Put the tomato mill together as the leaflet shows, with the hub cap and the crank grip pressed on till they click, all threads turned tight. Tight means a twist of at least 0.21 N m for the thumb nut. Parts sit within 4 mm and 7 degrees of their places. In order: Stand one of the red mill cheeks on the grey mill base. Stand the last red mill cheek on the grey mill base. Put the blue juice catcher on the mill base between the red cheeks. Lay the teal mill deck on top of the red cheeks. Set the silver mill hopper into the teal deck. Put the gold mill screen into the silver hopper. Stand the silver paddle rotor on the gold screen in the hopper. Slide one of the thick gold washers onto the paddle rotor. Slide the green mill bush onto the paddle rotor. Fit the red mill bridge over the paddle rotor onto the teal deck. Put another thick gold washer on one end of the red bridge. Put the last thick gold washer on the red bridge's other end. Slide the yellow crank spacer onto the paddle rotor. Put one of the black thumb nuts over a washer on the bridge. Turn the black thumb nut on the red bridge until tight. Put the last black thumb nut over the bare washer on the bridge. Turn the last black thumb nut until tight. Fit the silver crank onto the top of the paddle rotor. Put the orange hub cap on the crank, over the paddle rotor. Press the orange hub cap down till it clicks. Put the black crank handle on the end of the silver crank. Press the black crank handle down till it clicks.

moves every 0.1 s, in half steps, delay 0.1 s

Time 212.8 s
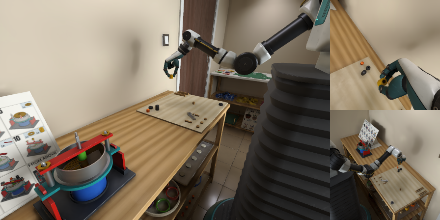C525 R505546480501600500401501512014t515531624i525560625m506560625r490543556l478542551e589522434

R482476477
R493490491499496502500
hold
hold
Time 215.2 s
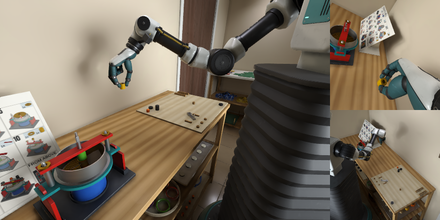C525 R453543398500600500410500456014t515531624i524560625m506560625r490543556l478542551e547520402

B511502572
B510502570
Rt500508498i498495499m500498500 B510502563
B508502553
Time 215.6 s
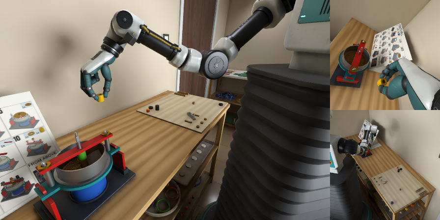C525 R445543364500600500421500439014t515531624i524560626m506560625r490543556l478542551e537520387

B505501538
B503500521
hold
Rm500496498
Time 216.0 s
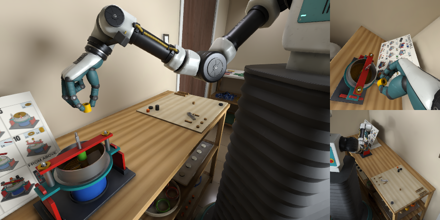C525 R444543351500600500426500433014t514531624i524560626m506560626r490543556l478542551e534520381

hold
hold
hold
R502494470500492500500
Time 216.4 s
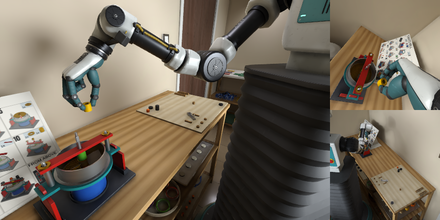C525 R444543352500600500426500433014t514531624i524560626m506560625r490543556l478542551e534520381

R501490442498486499500
R502488420498480499500
R501494416498478499500
R502510435498484499500
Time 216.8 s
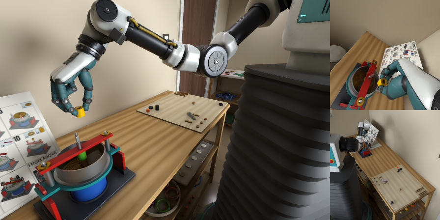C525 R444542337501600499435500424014t514531624i524560626m506560625r490543556l478542551e532513374

R501522461498490499500
R503518484t502509497
R502504494t501508498m500497499
hold
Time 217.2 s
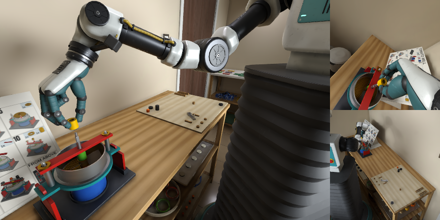C525 R443546332502600498438500421014t514531624i524560626m506560625r490543556l478542551e531511373

hold
hold
hold
R504502500497500501500
R504508502496500500500
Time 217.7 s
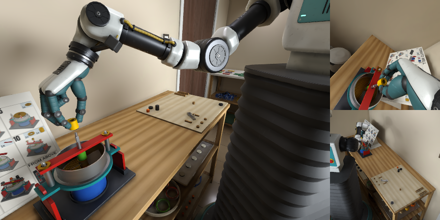C525 R443546332502600498438499421014t514531624i524560626m506560625r490543556l478542551e531512373

R504514502
R504516502
R504520500
R503522499
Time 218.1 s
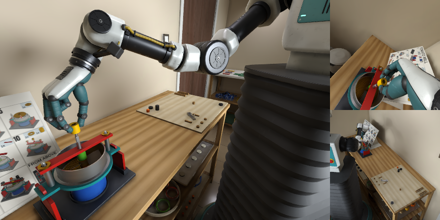C525 R444550333502600496438498421014t514531624i524560626m506560625r490543556l478542551e532513374

R503526499
R503526499
R503516499
hold
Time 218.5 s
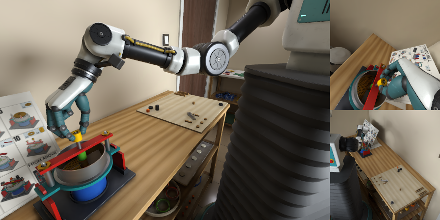C525 R444556333502600496438498421014t514531624i524560626m506560625r490543556l478542551e532514374

hold
hold
R503510499499500502500
R503522497
R504526500
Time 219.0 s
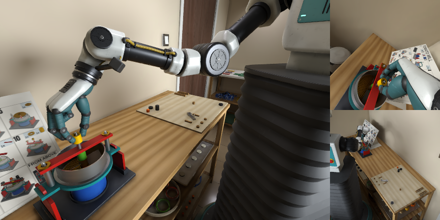C525 R444558333501600496438498421014t514531624i524560626m506560625r490543556l478542551e533515374

R503516499t501506498i500496498m500498499
R503510499t500502500i500499500m500499500
Rt500499500i500501500m500501500
Rt500497500i499503500m500503500
